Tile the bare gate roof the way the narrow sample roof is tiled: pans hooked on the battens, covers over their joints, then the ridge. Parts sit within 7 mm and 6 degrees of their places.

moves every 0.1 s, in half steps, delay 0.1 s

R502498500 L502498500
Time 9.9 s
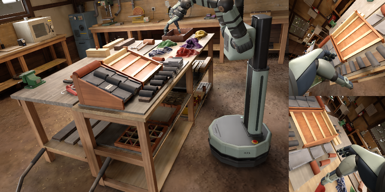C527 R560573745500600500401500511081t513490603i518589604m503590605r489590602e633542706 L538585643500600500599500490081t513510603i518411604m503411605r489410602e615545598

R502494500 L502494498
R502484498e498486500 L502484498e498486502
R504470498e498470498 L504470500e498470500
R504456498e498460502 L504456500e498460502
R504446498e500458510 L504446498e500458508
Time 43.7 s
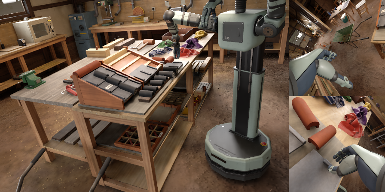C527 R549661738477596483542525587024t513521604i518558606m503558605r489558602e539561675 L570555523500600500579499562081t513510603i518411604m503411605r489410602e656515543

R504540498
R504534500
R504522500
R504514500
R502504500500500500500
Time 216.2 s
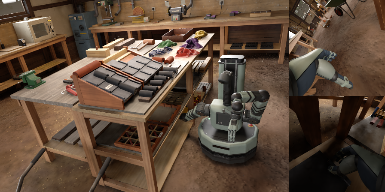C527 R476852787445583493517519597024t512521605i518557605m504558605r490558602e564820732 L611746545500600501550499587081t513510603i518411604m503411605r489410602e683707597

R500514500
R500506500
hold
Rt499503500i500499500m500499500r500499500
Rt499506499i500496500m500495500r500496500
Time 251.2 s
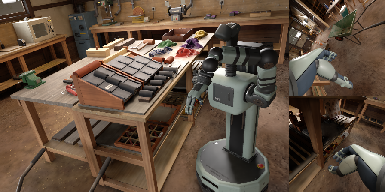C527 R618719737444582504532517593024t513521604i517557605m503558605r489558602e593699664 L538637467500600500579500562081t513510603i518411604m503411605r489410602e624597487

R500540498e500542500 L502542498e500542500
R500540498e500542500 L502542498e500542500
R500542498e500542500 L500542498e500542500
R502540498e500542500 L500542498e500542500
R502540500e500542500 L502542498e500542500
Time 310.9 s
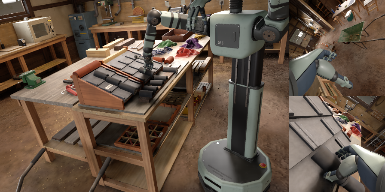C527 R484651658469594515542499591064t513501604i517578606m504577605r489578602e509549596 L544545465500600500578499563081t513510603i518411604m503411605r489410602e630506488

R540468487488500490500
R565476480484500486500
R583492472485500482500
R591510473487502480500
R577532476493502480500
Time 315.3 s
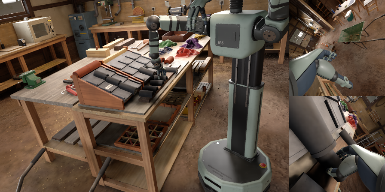C527 R509669650496600503545499589043t514512605i518568606m504568605r489567602e507557599 L544545465500600500578499563081t513510603i518411604m503411605r489410602e629506488

R504476500500500502500e504480490
R512462504506498506500
R522452511514498512500
R533436523522498517500
R539424537527498521500
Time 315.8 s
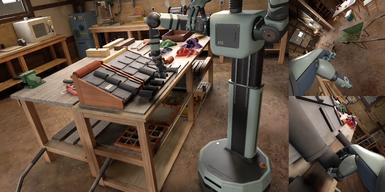C527 R511662651491599507544498590043t514512605i518568606m504568605r489567602e508552596 L544545465500600500578499563081t513510603i518411604m503411605r489410602e630506488

R525422545525498521500
R503424546521498519500
R473432541516498514500
R447440538512498512500
R421454530508498510500
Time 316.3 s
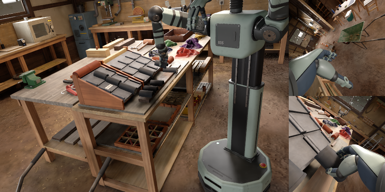C527 R512643663474593526543487589043t514512605i518568606m504568605r489567602e511543592 L544545465500600500578499563081t513510603i518411604m503411605r489410602e629506488

R403464523506500510500
R394474515502500508500
R392482511496500506500
R392490507492500502500
R392494505488500500500
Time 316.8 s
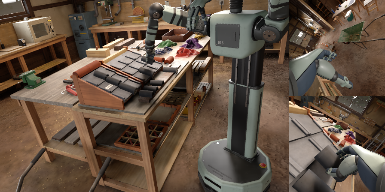C527 R486634669467590528544488589043t514512605i518568606m504568605r489567602e512540594 L544545465500600501578499563081t513510603i518411604m503411605r489410602e629506488

R404500501486500500500t501541484r501493499
R418502502484500500500
R444504500486500498500
R470504499490500498500
R490500498
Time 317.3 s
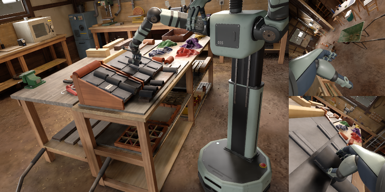C527 R462635669469594517545498589043t513512605i518568606m504568605r490567602e509547602 L543545465500600500578499563081t513510603i518411604m503411605r489410602e630506488

R500498498
hold
hold
R504504502502496502500
R504512504504494504500
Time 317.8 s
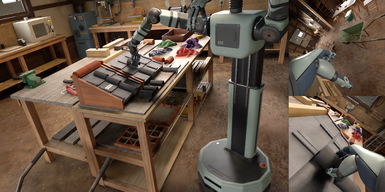C527 R460636669470594515544500590043t513512605i518568606m504568605r490567602e509548603 L544545465500600500578499563081t513510603i518411604m503411605r489410602e630506488

R502518504
R498520504
R498518504
R500516504
R502510502
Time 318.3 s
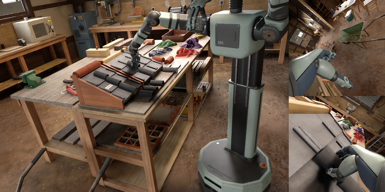C527 R459641670468593516542499591043t513512605i518568606m504568605r490567602e508552603 L544545465500600500578499563081t513510603i518411604m503411605r489410602e630506488

R504506500
R506502498
R508502498
hold
hold
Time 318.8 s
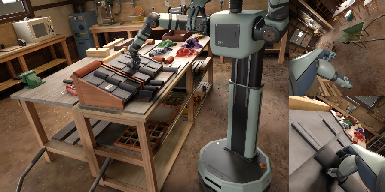C527 R460643670468593516542499591043t513512605i518568606m504568605r490567602e507554604 L544545465500600500578499563081t513510603i518411604m503411605r489410602e630506488

hold
Rt501532490i499481496m500488497r500495499
Rt500512498i500493499m500496499r500498500
Rt500499500i500501500m500501500r500501500
hold
Ri500501500m500501500r500501500
Rt500501500i500501500m500501500r500502500
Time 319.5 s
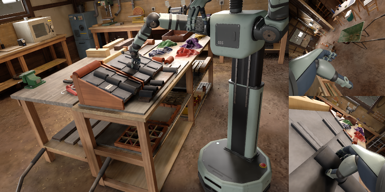C527 R460644670468593516542499591048t513509605i518569606m504569605r490568602e507554604 L544545465500600500578499563081t513510603i518411604m503411605r489410602e630506488

Rt500499500i500503500m500503500r500503500
Rt500495499i500507500m500507500r500507500
Rt500491499i500509500m500509500r500509500
Rt500492500i500509500m500509500r500509500
Rt500496501i500504500m500505500r500505500
Ri500500499m500501500r500501500
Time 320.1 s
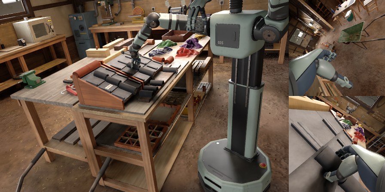C527 R460644670468593516542499591066t513501604i518579606m504579605r490579602e507554604 L544545465500600500578499563081t513510603i518411604m503411605r489410602e630506488

Rt500501500i500498500m500498500r500499500
Ri500498500m500497500r500498500
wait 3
R502486500
R504474500
R506466496500500498500
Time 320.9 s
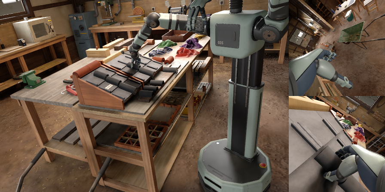C527 R460643670468593516542499591063t513501604i518577606m504577605r490578602e507553604 L544545465500600500578499563081t513510603i518411604m503411605r489410602e630506488

R512466492502500496500t500499500i500501500m500501500r500501500
R529472481500502492500
R545478467500504488500e509474464
R563484452498504484500e513470454
R576492438499504482500
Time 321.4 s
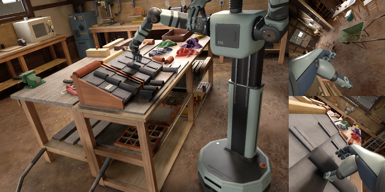C527 R465636666473595517543496590065t513500604i518578606m504578605r490578602e510546599 L544545465500600500578499563081t513510603i518411604m503411605r489410602e630506488

R582502432496502484500
R580510430496502486500
R578522430494502486500
R574532430492502488500
R568542432490502490500
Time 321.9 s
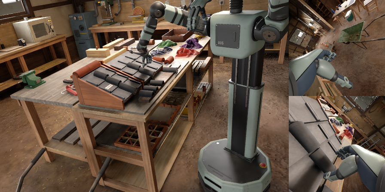C527 R486638648488598514544493589065t513500604i518578606m504578605r490578602e515538588 L544545465500600500578499563081t513510603i518411604m503411605r489410602e630506488

R560552434490500492500
R550560443490500494500
R537560457490500494500
R521550475492500496500
R508534488494500500500
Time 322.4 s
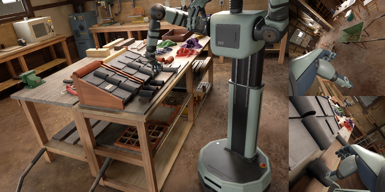C527 R500652632495600506544497590065t513500604i518578606m504578605r490578602e513542585 L544545465500600501578499563081t513510603i518411604m503411605r489410602e629506488

R506516496496500500500
hold
R502498500
hold
R502500500
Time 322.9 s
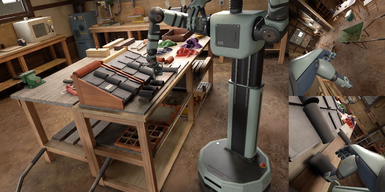C527 R501657631496600503544499590065t513500604i518578606m504578605r490578602e512545585 L544545465500600500578499563081t513510603i518411604m503411605r489410602e630506488

R500508500
R498520498498500502500
R498532498
R500538498
R502536498
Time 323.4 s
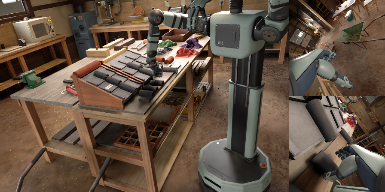C527 R501661630495600502544500590065t513500604i518578606m504578605r490578602e510549586 L544545465500600500578499563081t513510603i518411604m503411605r489410602e629506488

R502532498
R502522500
R502512500
R502504500
R504500500
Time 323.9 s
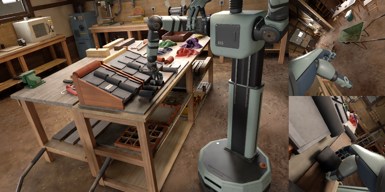C527 R500669630495600502544500590065t513500604i518578606m504578605r490578602e508556586 L544545465500600500578499563081t513510603i518411604m503411605r489410602e630506488

hold
Rt500502500i500499500m500499500r500499500
Rt500506500i500496500m500495500r500495500
hold
Rt500506500i500496500m500495500r500495500
Rt500505500i500496500m500495500r500495500
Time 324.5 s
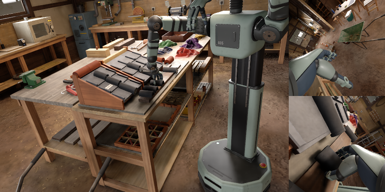C527 R500669630495600502544500590058t513505604i518575606m504574605r490575602e508556586 L544545465500600500578499563081t513510603i518411604m503411605r489410602e630506488

Rt500505500i500496500m500495500r500495500
Rt500505500i500496500m500495500r500495500
Rt500505500i500496500m500495500r500495500
Rt500499500i500495500m500500499r500495500
Rm500501500r499500500
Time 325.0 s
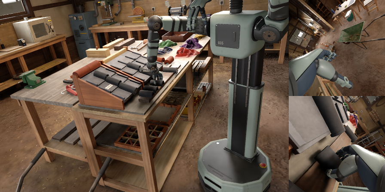C527 R500669630495600502544500590047t513509604i518570606m504569606r490568602e508556586 L544545465500600500578499563081t513510603i518411604m503411605r489410602e629506488

Rt500508499m500497499r500499500
Rt501526496i500489499m500492499r500497499
Rt503540488i499481496m500487497r500494499
Rt504542486i499477495m500487497
Rt504542485i499476494m500485497r500493499
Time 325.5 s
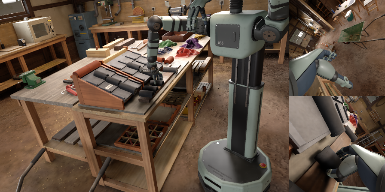C527 R500669630495600502544500590044t513511604i518568606m503568605r490567602e508556586 L544545465500600500578499563081t513510603i518411604m503411605r489410602e629506488

Ri500475494
Rt503541484m501485496
Rt502542484
hold
R502498500
R502488500e502496494
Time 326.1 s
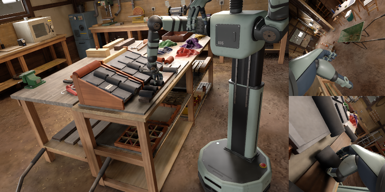C527 R500669630495600502544500590043t515512605i518568606m504567605r489566602e508556586 L544545465500600500578499563081t513510603i518411604m503411605r489410602e629506488

R502476500e506482492
R502458500e510464494
R502442498t500542484e516448496
R504430500e520442501
R506428500e524440499
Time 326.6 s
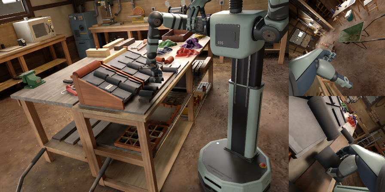C527 R500661630495600502544500590043t514512605i518568606m504567605r489566602e511548585 L544545465500600500578499563081t513510603i518411604m503411605r489410602e630506488

R504444500e520454497
R502464502e514474496
R502482500e506492498
Re502498498
R502498500
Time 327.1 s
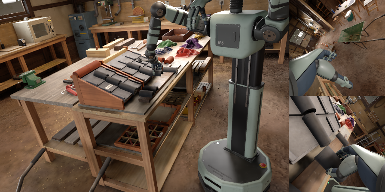C527 R500649630495600502544500590043t513512605i518567606m504567605r489566602e515538585 L544545465500600500578499563081t513510603i518411604m503411605r489410602e629506488

hold
hold
hold
R494492504500504500500
R482486509500508502500
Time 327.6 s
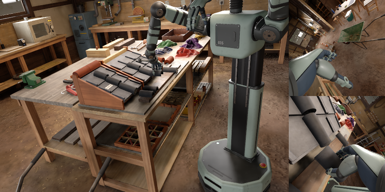C527 R500649631495600502545500590043t513512605i518567606m504567605r489567602e515538585 L544545465500600500578499563081t513510603i518411604m503411605r489410602e630506488

R463474521498512502500
R447464532500514504500
R433458542500516504500
R427454550502514506500
R424452554502510508500
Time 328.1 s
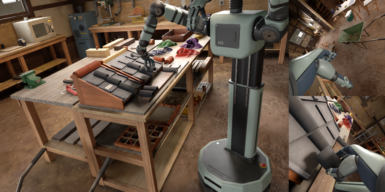C527 R486641638493600502555502583043t513512605i518567606m504567605r489567602e515537590 L544545465500600500578499563081t513510603i518411604m503411605r489410602e630506488

R426454556502508508500
R428456558504506508500
R428456560504502508500
R428458562506498510500
R430460564506496510500
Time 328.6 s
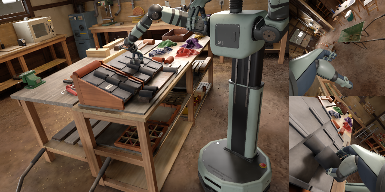C527 R465630654486599505559504580043t513512605i518567606m504567605r489567602e511542598 L544545465500600500578499563081t513510603i518411604m503411605r489410602e630506488

R432464566508494510500
R432468566508490510500
R434474568510488512500
R438482564510486512500
R450496553510486510500
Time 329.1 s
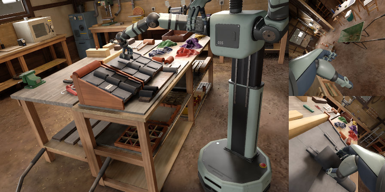C527 R446622672477597511553503585043t513512605i518567606m504567605r489567602e508554609 L544545465500600500578499563081t513510603i518411604m503411605r489410602e630506488

R467508537510488508500
R481516521508490508500
R494518508506492506500
R502510500
hold
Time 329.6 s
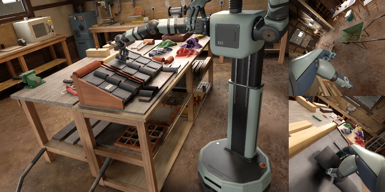C527 R438626680470594515544500590043t513512605i518567606m504567605r489567602e507566616 L544545465500600500578499563081t513510603i518411604m503411605r489410602e630506488

hold
hold
hold
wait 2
R506494498
hold
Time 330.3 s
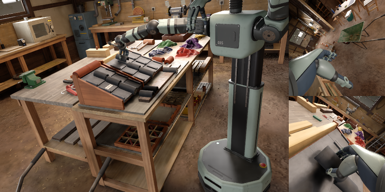C527 R438626680470594515544500590043t513512605i518567606m504567605r489567602e507566616 L544545465500600500578499563081t513510603i518411604m503411605r489410602e630506488

hold
hold
R506500500502498504500
R506506500504494506500
R504514500504494504500
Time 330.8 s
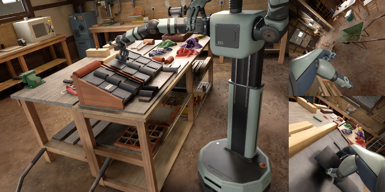C527 R439626680468594516543500590043t513512605i518567606m504567605r489567602e507565615 L544545465500600500578499563081t513510603i518411604m503411605r489410602e630506488

R502520504504498502500
R500522506502500502500
R500518504
R504512502
R506506498
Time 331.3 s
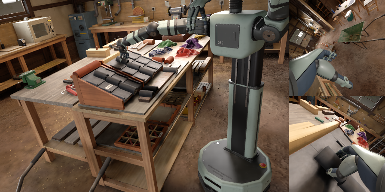C527 R438632681467593517542499591043t513512605i518567606m504567605r489567602e507569616 L543545466500600500578499563081t513510603i518411604m503411605r489410602e630506488

R508502498
R508500496
hold
hold
hold
Rt500523495i500488498m500492498r501497500
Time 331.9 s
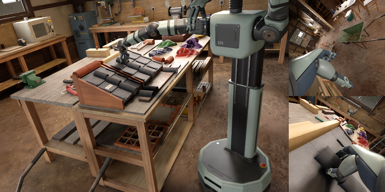C527 R438633681466593517542499591043t513512605i518567606m504567605r489567602e507569616 L544545465500600500578499563081t513510603i518411604m503411605r489410602e630506488

Rt501500500i500500501m500499500r500499500
Rt500499500i500501500m500501500r500501500
hold
Rt499501500i500501500m500501500r500502500
Rt499500500i500501500m500501500
R504498500t500497500i500505500m500505500r500505500
Rt500492499i500507500m500509500r500508500
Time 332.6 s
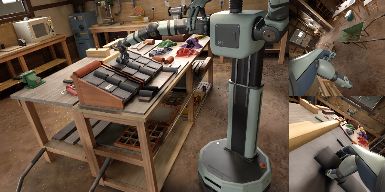C527 R438633681466593517542499591049t513508605i518570606m503569605r489569602e507569616 L544545465500600500578499563081t513510603i518411604m503411605r489410602e630506488

Rt500491500i500510500m500510500r500510500
Rt500494500
Rt500498500i500503499m500502500r500503500
Rt500501500i500499500m500499500r500499500
Ri500498500m500498500
Ri500498500
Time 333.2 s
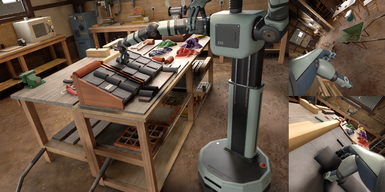C527 R438633681466593517542499591065t513501604i518579606m503578606r489578602e507569616 L544545465500600500578499563081t513510603i518411604m503411605r489410602e630506488

hold
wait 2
R504486498
R506472498
R510460498496500498500
R518458501494502496500i500501500m500501500r500501500
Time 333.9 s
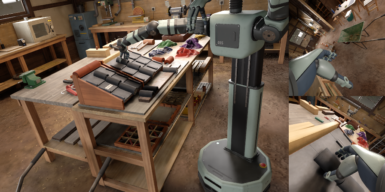C527 R438630681467593516542499591064t513501604i518577606m503578605r489577602e507567615 L544545465500600500578499563081t513510603i518411604m503411605r489410602e630506488

R538462501490504492500
R562470502486506490500
R586482502484508490500
R602492505484508488500e518430493
R610502507486506486500e520440495
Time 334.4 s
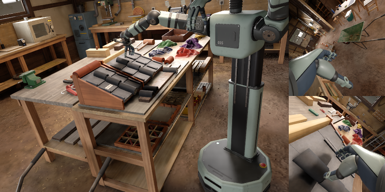C527 R453623681475597507546506589065t513501604i518578606m503578605r489578602e509551615 L544545465500600500578499563081t513510603i518411604m503411605r489410602e630506488

R610510507488506488500e520452501
R608520507490504488500e518462507
R608526507492504488500e516472508
R604530509492502490500e514480510
R602534509494502492500
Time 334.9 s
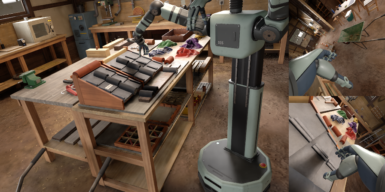C527 R482628683486599499551508586065t513501604i518578606m503578605r489578602e515538616 L544545465500600500578499563081t513510603i518411604m503411605r489410602e630506488

R602538511496500492500
R602542511498500492500
R600546511500498494500
R598550511502498496500
R594554513504496496500
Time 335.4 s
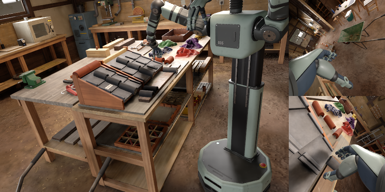C527 R509640686493600496550507586065t513501604i518578606m503578605r489578602e517537620 L544545465500600500578499563081t513510603i518411604m503411605r489410602e629506488

R592556515504494496500
R584554512506494498500
R574550510506494498500
R552538507506496500500
R532524505504496500500
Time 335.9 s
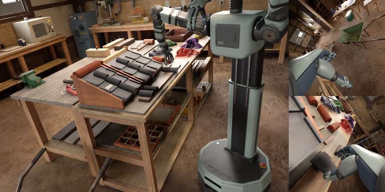C527 R530654690496600501546501589065t513501604i518578606m503578605r489578602e515546628 L544545465500600500578499563081t513510603i518411604m503411605r489410602e629506488

R516510502
R508502500502500500500
hold
hold
hold
hold
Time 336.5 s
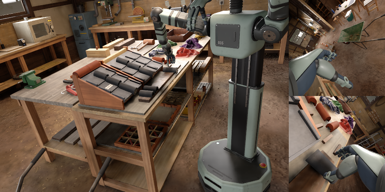C527 R533657691495600503545500589065t513501604i518578606m503578605r489578602e515549631 L544545465500600501578499563081t513510603i518411604m503411605r489410602e629506488

R500498500
hold
R500500500
hold
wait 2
R504508500
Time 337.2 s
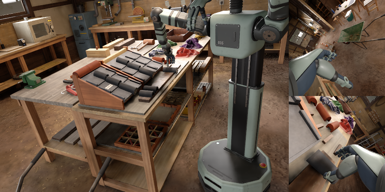C527 R532657691495600503545500589065t513501604i518578606m503578605r489578602e515550631 L544545465500600500578499563081t513510603i518411604m503411605r489410602e629506488

R504520500
R504532500500498500500
R504540498
R504538500
R502532500
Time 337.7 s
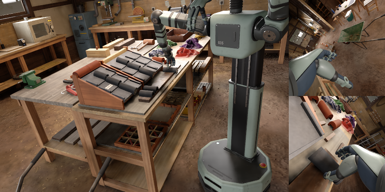C527 R533663691496600503544500590065t513501604i518578606m503578605r489578602e515555634 L544545465500600500578499563081t513510603i518411604m503411605r489410602e629506488

R502520500500500500500
R504512498
hold
hold
R502500500
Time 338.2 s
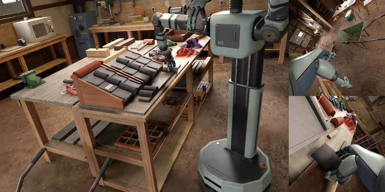C527 R533669691496600503544500590065t513501604i518578606m503578605r489578602e516559637 L544545465500600500578499563081t513510603i518411604m503411605r489410602e629506488

Rt500503500i500497500m500497500r500497500
Rt500505500i500496500m500495500r500496500
Ri500496500r500496500
Rt500505500i500496500m500495500r500495500
Rt500505500i500496500m500495500r500495500
